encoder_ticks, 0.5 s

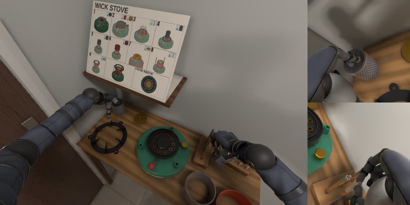R joints 9 45 -31 122 26 -61 26, 467 -189 180, 10 4 -99, 93 36 10, 0, tips 17 35 106, 19 54 108, 6 44 68, -10 41 61, -21 40 55. L joints 37 40 -39 72 42 -50 16, 643 347 132, 0 0 -100, -100 4 0, 94, tips 15 8 124, 24 -102 126, 6 -102 126, -10 -40 66, -22 -39 60. Torso joints 828. Base. Camera 129 14 770, 68 12 -72, 18 -98 0
2150,2558,1696,3433,2341,1356,2343,0,17,35,106,19,54,108,6,44,68,-10,41,61,-21,40,55,2464,2507,1606,2864,2524,1475,2230,94,15,8,124,24,-102,126,6,-102,126,-10,-40,66,-22,-39,60,828,0,0,2048

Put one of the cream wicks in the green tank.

2244,2354,1556,3458,2187,1166,2397,0,18,37,105,19,52,107,6,43,69,-10,41,61,-21,40,55,2464,2507,1605,2863,2524,1475,2229,94,15,8,125,24,-101,126,6,-102,125,-11,-40,66,-21,-39,60,828,0,0,2048
